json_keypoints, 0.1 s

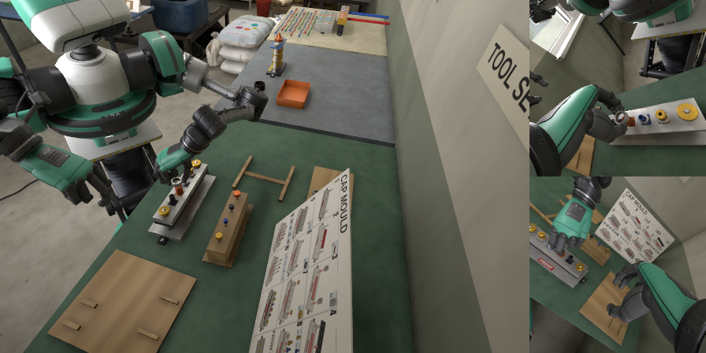R 436 -133 235, 0 1 -100, 71 70 0, 39, tips 14 20 124, 24 74 125, 6 74 125, -10 40 66, -22 39 60. L 378 65 127, 0 -2 -100, 53 85 -2, 23, tips 15 -28 124, 24 -66 125, 6 -66 125, -10 -43 56, -22 -42 51. Base. Camera 968 -104 702, -56 46 -70, 60 80 4
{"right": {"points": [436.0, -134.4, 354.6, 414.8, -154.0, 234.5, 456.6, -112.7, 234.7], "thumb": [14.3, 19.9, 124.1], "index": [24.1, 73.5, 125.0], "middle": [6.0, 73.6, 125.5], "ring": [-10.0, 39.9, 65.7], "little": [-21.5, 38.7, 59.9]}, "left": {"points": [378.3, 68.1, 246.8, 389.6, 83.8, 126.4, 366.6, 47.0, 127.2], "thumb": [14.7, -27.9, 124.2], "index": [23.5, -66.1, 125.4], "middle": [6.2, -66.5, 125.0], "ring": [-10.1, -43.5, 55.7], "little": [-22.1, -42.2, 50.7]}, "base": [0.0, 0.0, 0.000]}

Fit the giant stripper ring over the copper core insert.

{"right": {"points": [436.0, -134.2, 354.6, 414.8, -153.8, 234.5, 456.6, -112.5, 234.7], "thumb": [14.5, 19.9, 124.2], "index": [23.7, 74.2, 125.0], "ring": [-10.0, 39.9, 65.6], "little": [-21.3, 38.6, 60.0]}, "left": {"points": [378.7, 67.9, 244.4, 386.2, 77.7, 124.2, 371.3, 53.6, 124.7], "thumb": [15.2, -38.2, 121.9], "index": [22.7, -60.8, 123.9], "middle": [6.1, -61.9, 123.4], "ring": [-10.3, -43.7, 55.5], "little": [-21.8, -42.2, 50.7]}}
